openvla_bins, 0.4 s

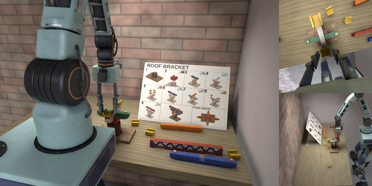R -132 64 864, -1 94 33, 97 9 -23, 51. Base. Camera 524, 0 -94 -35

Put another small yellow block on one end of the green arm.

135 93 126 128 135 130 101 128 128 128
